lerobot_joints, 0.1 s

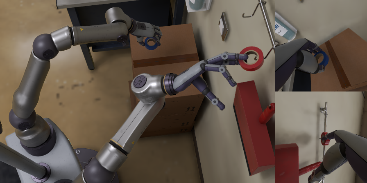R joints -27 33 60 -138 59 52, 654 -212 1489, 52 -85 3, 56 37 74, 106, tips 17 -12 136, 30 127 132, 5 148 128, -14 75 133. L joints -5 32 77 -18 37 -4, 645 266 1004, 0 0 -100, -97 25 0, 53, tips 12 -43 137, 28 -111 138, 5 -113 140, -19 -129 130. Camera 282 -422 2342, 15 34 -93, 89 -46 -2
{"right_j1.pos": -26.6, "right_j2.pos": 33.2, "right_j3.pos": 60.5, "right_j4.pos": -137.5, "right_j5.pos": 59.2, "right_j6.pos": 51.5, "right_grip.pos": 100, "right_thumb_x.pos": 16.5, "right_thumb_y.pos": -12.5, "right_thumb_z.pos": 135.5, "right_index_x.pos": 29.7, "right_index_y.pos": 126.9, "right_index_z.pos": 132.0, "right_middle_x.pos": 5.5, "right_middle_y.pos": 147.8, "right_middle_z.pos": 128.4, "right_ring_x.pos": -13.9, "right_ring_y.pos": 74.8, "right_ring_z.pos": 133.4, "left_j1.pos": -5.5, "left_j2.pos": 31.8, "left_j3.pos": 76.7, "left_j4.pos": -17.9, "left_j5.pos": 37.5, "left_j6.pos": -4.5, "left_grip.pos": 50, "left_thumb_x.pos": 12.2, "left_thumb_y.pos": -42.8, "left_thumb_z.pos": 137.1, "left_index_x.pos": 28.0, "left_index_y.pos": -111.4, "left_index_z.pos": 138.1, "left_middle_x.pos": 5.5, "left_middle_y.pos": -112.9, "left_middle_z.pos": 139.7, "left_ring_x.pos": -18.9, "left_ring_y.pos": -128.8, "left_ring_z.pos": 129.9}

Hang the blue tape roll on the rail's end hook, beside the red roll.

{"right_j1.pos": -26.7, "right_j2.pos": 33.2, "right_j3.pos": 60.5, "right_j4.pos": -137.5, "right_j5.pos": 59.2, "right_j6.pos": 51.6, "right_grip.pos": 100, "right_thumb_x.pos": 16.4, "right_thumb_y.pos": -12.1, "right_thumb_z.pos": 135.7, "right_index_x.pos": 31.7, "right_index_y.pos": 140.7, "right_index_z.pos": 123.1, "right_middle_x.pos": 5.5, "right_middle_y.pos": 149.8, "right_middle_z.pos": 127.4, "right_ring_x.pos": -14.0, "right_ring_y.pos": 74.6, "right_ring_z.pos": 133.4, "left_j1.pos": -5.5, "left_j2.pos": 31.8, "left_j3.pos": 76.6, "left_j4.pos": -17.9, "left_j5.pos": 37.5, "left_j6.pos": -4.5, "left_grip.pos": 36, "left_thumb_x.pos": 16.0, "left_thumb_y.pos": -72.1, "left_thumb_z.pos": 124.7, "left_index_x.pos": 27.1, "left_index_y.pos": -98.3, "left_index_z.pos": 140.7, "left_middle_x.pos": 5.5, "left_middle_y.pos": -93.4, "left_middle_z.pos": 140.5, "left_ring_x.pos": -18.6, "left_ring_y.pos": -129.0, "left_ring_z.pos": 129.8}
